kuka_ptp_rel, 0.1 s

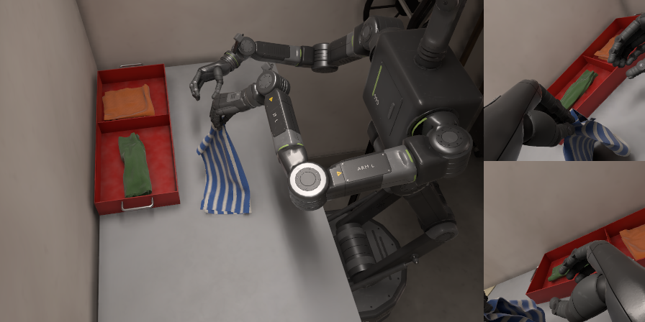R joints 14 38 0 93 93 -46 22, 534 -270 191, 23 92 -31, 97 -21 8, 36, tips 15 21 124, 21 73 125, 4 73 125, -12 74 122, -27 75 110. L joints 78 4 -79 95 31 -84 71, 501 -123 220, 22 -6 -97, -94 26 -23, 0, tips 15 -40 125, 22 -52 126, 4 -47 124, -13 -47 121, -28 -49 109. Torso joints 371. Base. Camera 585 825 1234, -9 -61 -79, -99 15 0

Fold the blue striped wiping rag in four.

R: PTP_REL {A1 -0.21, A2 0.01, A3 -0.20, A4 0.72, A5 -0.56, A6 0.35, A7 0.76}
R: GRIP(36.8)
L: PTP_REL {A1 0.73, A2 0.50, A3 0.89, A4 0.39, A5 0.71, A6 -0.45, A7 -0.66}
